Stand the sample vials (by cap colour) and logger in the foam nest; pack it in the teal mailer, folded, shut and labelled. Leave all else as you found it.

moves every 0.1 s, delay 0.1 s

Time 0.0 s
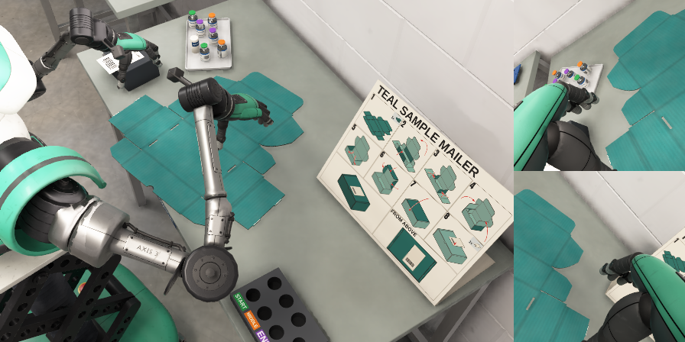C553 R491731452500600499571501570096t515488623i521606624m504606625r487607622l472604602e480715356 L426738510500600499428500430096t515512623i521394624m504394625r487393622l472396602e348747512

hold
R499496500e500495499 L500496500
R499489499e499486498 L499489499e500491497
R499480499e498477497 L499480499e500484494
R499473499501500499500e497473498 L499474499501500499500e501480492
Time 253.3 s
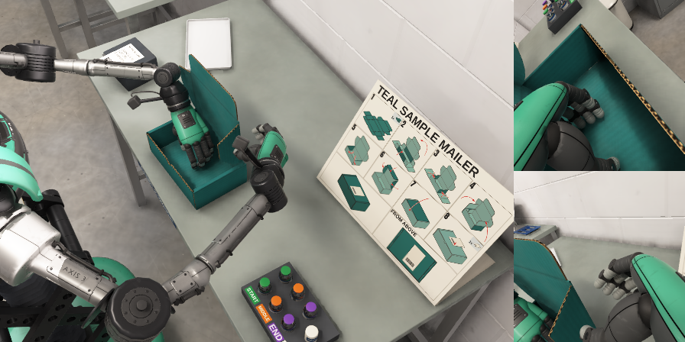C553 R496733445448561559568487572050t515515624i521580625m504580625r488580621l473583609e454705335 L457777473501600500451501587053t515488625i520420625m504419625r488419622l473417609e365727508

R502468495491507487500 Li501502501
R498473504490507488500
R495476512489507489500
R494478516489508489500
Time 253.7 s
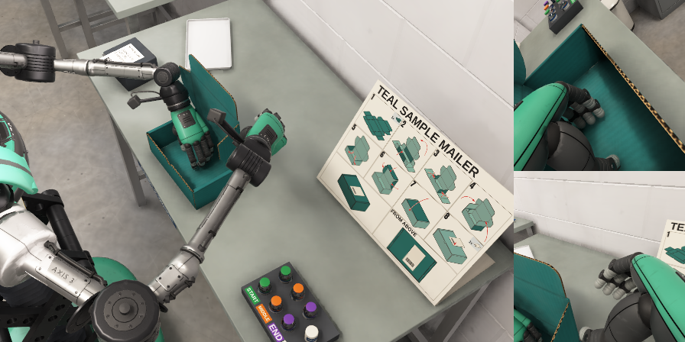C553 R497720443468577555572483567052t515513624i521580625m504580625r488580621l473583609e454692327 L457777473502600499450502587051t516486624i521419626m503421625r488419622l473417609e364728508

R493478518489508489500 Lt502494500m501501500
R494479517488508489500 Lt502495500
R494479517488508489500
R494479518489508489500 Lt502495501i500503500m500500501
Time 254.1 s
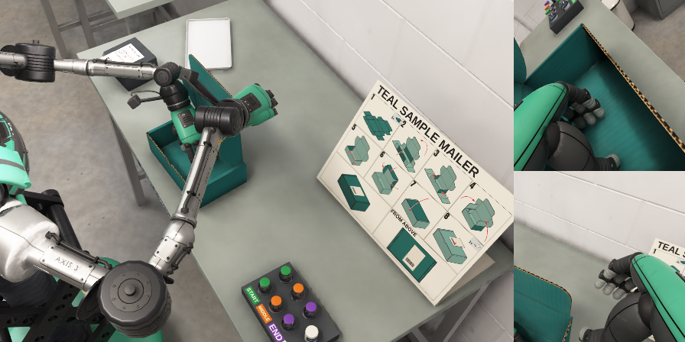C553 R494711450487589543577482561052t515513624i521580625m504580625r488580621l473583609e457686332 L457777473502600499450502587050t516485624i521419626m504421625r488419622l473417609e364728508

R493479518489508489500 Lt501496501
R495482516490507490500 Lm500499500
R498490510494504494500
Lm500498500
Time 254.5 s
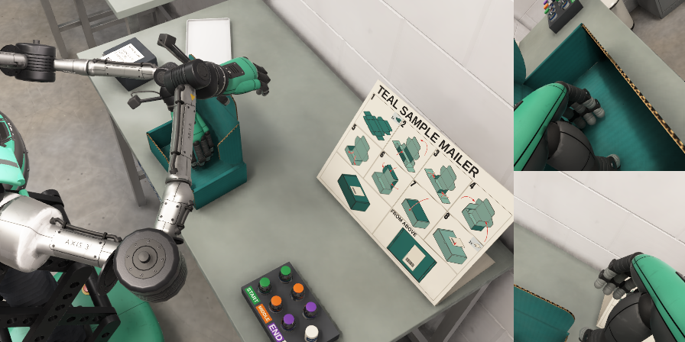C553 R492702456505595530580479556052t515513624i521580625m504580625r488580621l473583609e462682343 L457777473501600499450501587050t516485625i521419626m504422625r488419622l473417609e365727508

Lt500497500m500498500
Li499503499m500498500
R498501505498500499500t500504500i500496500m500497500r500496500l500497500e501496504 Lt500498499m500498500
R489502520495501496500t500510500i500490500m500491500r500491500l500492500e506494523 Lt500498500
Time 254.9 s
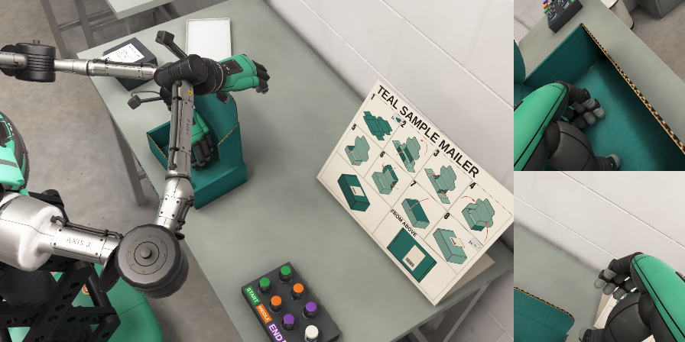C553 R492702456505596529580479556051t515514624i521580625m504580625r488580621l473583609e463681345 L457777473501600500450501587051t516485625i521419625m504420625r488419622l473417609e365727508

R480503534493503492500t500503500i500499500m500500501r500495500l499494500e508493541 Li500503500
R476506540492503491500t501513498i500494500m500497500r500496500l499494500e507494550
R479505536493503491500t500502500i500497500m500497500r500497500l500499500 Li500503501m500498501
R487513523494502494500t500503500m500494499r500496500l500496500 Lt500498500m500498501
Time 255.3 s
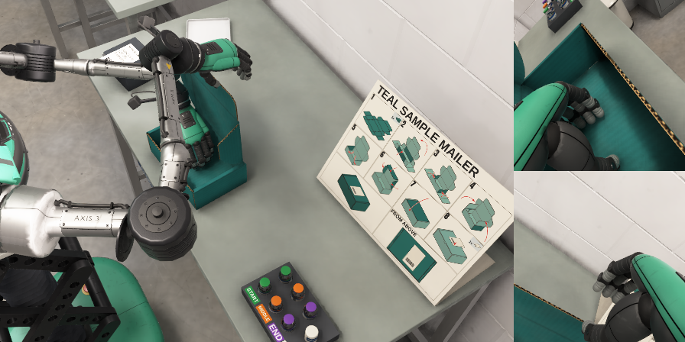C553 R483703469517597519580476555035t515524624i521573625m504575625r488573622l472575610e466678359 L457777473501600500450501587051t516486624i521419625m504420625r488419622l473417609e365727508

R495516512497501497500i500497500m500495500 Lt500499500
R500521504t501513497i500493499m500497499 Lm500498501
R501523501t500499500i500501500m500500501
R502523501t500503500i500499500m500499500 Lt500499500
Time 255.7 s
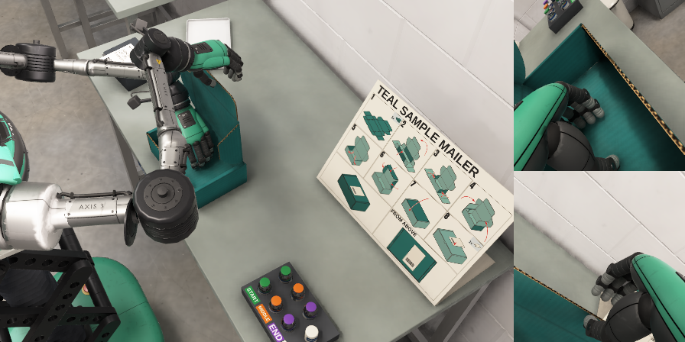C553 R481710473521597515579474555023t515530623i521567625m504569625r488570622l472572610e466680368 L457777473501600499450501587051t515486624i521420625m504420625r488419622l473417609e364728508

R502520501t499494502i500502501
R502512501t500497501m500499500 Lt500499500m500497501
Li501503501
Lt499500501
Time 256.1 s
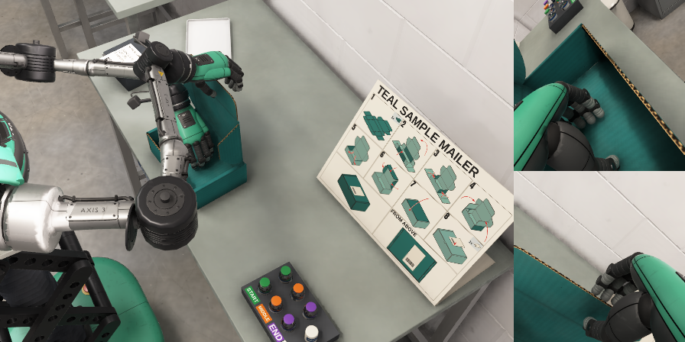C553 R481717473521597515579474555029t515525624i521569626m504569625r488570622l472572610e466684368 L457777473501600499450502587051t515486624i521420625m504420625r488419622l473417609e364728508

hold
Rt500505500i500495500m500496500r500496500l500496500
Rt500506500i500494500m500495500r500495500l500495500 Li500503500
Ri500494500m500495500r500495500l500495500
Rt500505500i500494500m500495500r500495500l500494500
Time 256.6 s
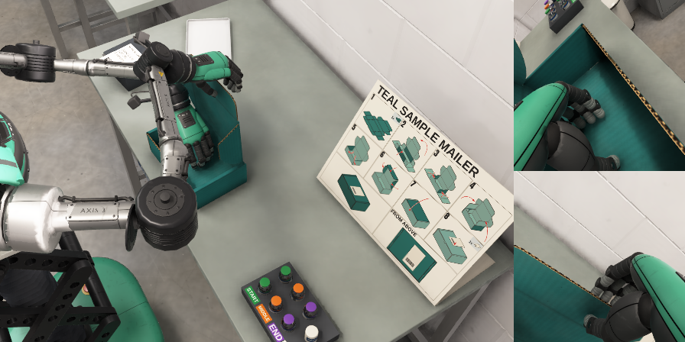C553 R481717473521597515579474555020t515529625i521564626m504565625r488566622l472568610e466684368 L457777473501600499450502587051t516486625i521420626m504419626r488419622l473417609e364728508

Rt500505500i500494500m500495500r500495500l500494500 Lt499501500
Rt500505500i500494500m500495500r500495500l500494500 Li501502499
Rt500505500i500494500m500495500r500495500l500494500
Rt500505500i500493500m500495500r500495500l500494500
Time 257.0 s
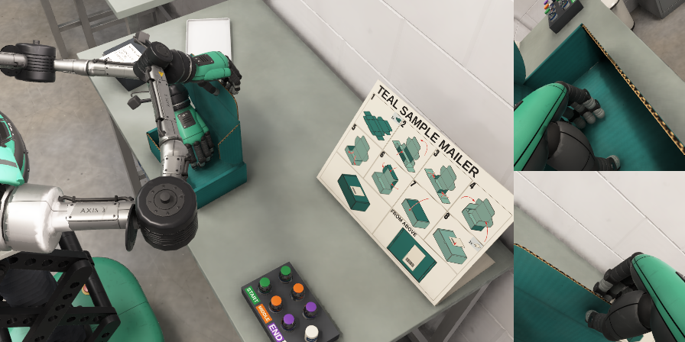C553 R481717473521597515579474555008t515535625i521557626m504559626r488559622l472560610e466684368 L457777473501600499450501587051t516486624i521420625m504419625r488419622l473417609e364728508

Rt500505500i500494500m500495500r500495500l500494500 Lt498501500
Rm500494500r500495500l500497500 Li500501500
Rt501511496i499493497m500498499r500492500l501498499
Rt503526488i498486493m500496496l501497499
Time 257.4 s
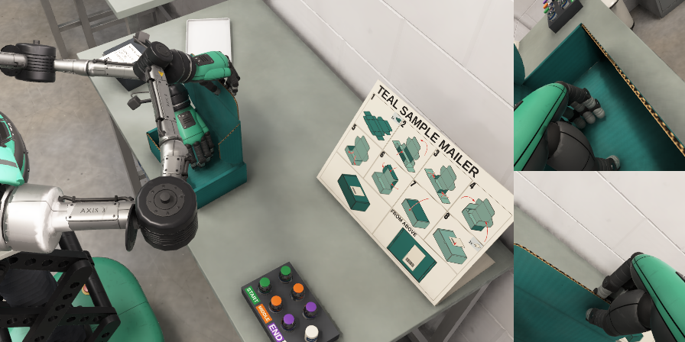C553 R481717473521597515579474555001t515537626i521552626m504552626r488553622l472555610e466684368 L457777473501600500450501587051t515486624i521421625m504419625r488419622l473417609e365728508

Rt505539479i498481490m501493495r500495497 Li500500501
Rt506540477i499482490r501494497
Rt506539478m500494497l501498499 Lm500499501
Rt505537479
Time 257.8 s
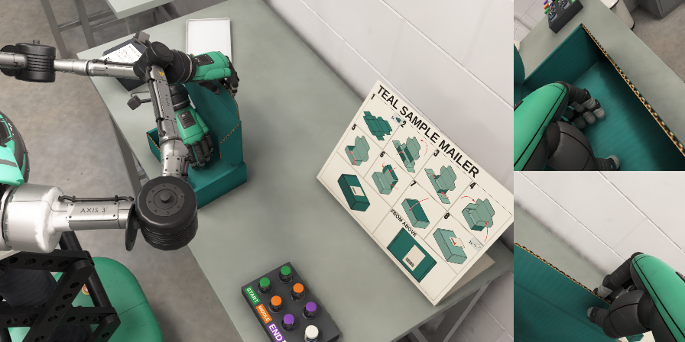C553 R481717473521597514579475555000t515539624i521551625m505552624r487552622l473554609e466684368 L457777473502600499450501587051t515486624i521421625m504419625r488419622l473417609e364728508

Rr501493496l500497499
Rr501492496l500498499 Li499499500
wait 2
R502500502 Lt498502501
R504501503501501499500 Li500499501m501499501
R507502505503501496500 Li500498501
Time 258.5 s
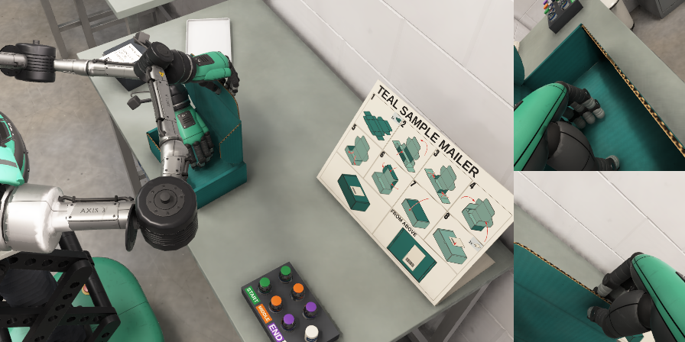C553 R481717473521597515579474556000t515539624i521551625m504552624r487551622l472554609e466684368 L457777473501600499450501587051t515486624i521421625m504419625r488419622l473417609e364728508

R512506508506501492500e500502498 Lt498502500
R515509510509501489500e499507499
R513512509510501487500e499512497 Lt498503500
R510515507510501487500 Lt498503500m501500501
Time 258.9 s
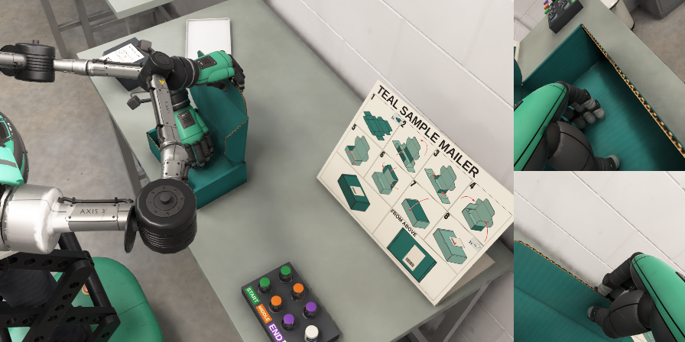C553 R485718476533591524574459553000t515539624i521551625m504552624r486552622l472556609e466685367 L457777473502600499450501587051t515486625i521421626m504419626r488419622l473417609e364727508

R506518504509501488500 Li500497500
R502522502509502489500t505535481r502490495
R497528498508502491500
R494529495506501493500t505535481i498479490m501492496r502492497l501497499 Li500496500
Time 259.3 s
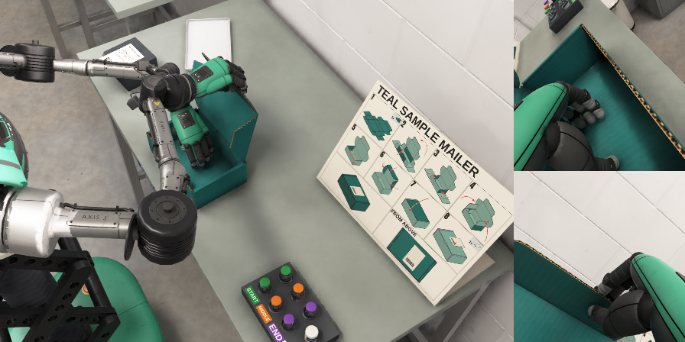C553 R487721477550579535565439546000t515540623i521552625m504553624r486552622l472555609e465690366 L457777473502600499450501587051t515486624i521421625m504419626r488419622l473417609e364728508

R496522497
R500514500 Lt499503500
Lm500500501
Li500496500
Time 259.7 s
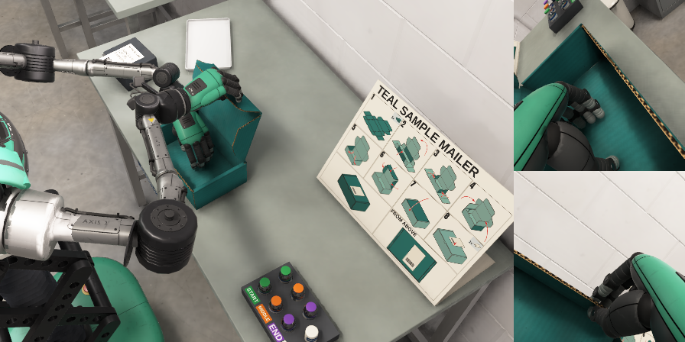C553 R485725476555574538561433543000t515540624i520552626m504553624r487552622l473553608e464695364 L457777473502600499450501587052t515486624i521421625m504419625r488419622l473417609e364728508

R501511500t504528486i499483492m501494497r501495498
R497511498t501510497i500494498m500498499r500498499 Lm500501500
R493511495t499500500i498500500m500501500r500501500 Lt499503500
R491512494498500504500t499499500i497501500l500502500
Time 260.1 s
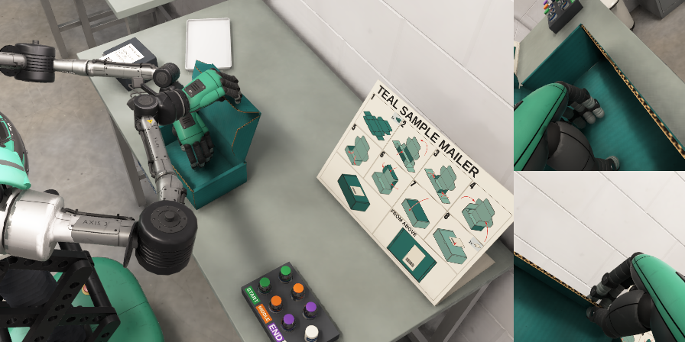C553 R484725475555574538561433543000t516539624i522553626m504553624r486552622l473553608e464695364 L457777473502600500450501587052t515487624i521420625m504419625r488419622l473417609e364728508

R492512494t500499499i499501499m500501500r500501500l500503500e500500496 Li501496501m500500501
R492513494498500504500t500499499i499500499m500501499r500501499l500503500
R493514495498500504500t500497499i499506499m500504499r500507500l500507500
R493516495497500504500t500491499i500514499m500511500r501511499l499511501 Lt499503501
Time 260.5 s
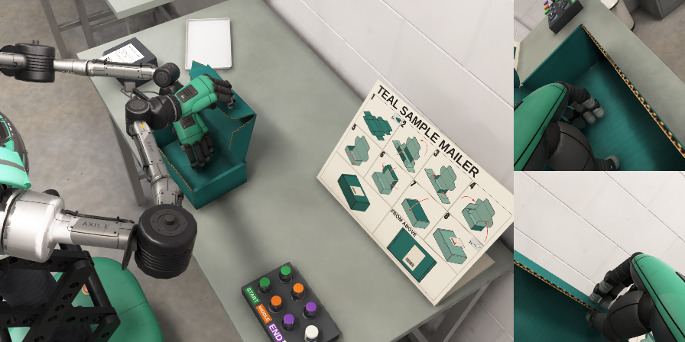C553 R480727472553576537562435543010t515534624i520558626m504559624r486556623l473556608e464696362 L457777473502600499450502587052t515487624i521419625m504419625r488419622l473417609e364728508

R494517495t500485499i501517498m501514500r501516499l499515501
R495517496498500503500t500488500i501515497m501515500r502511499l499513500
R497517498498500503500t500494501i501505500m501511501r501507500l500508500
R498517498t500500501i500498501 Li501497500m499501500
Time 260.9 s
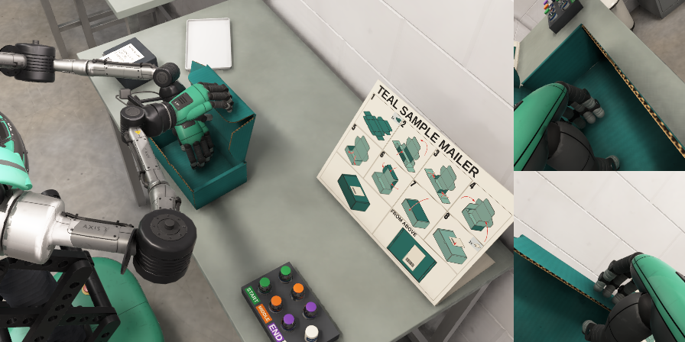C553 R476732470551578536564437545042t515520624i521576624m504577624r487574622l472573609e463698361 L457777473502600499450501587052t515486624i521419626m504419625r488419622l473417609e364728508

R497515498m500501501
R496505497i500494500m500498500r500498499 Lt499504500
R494494496500500500500i500493500m500496500e501495498
R494485496500500499500i500493500m500496500r500499500
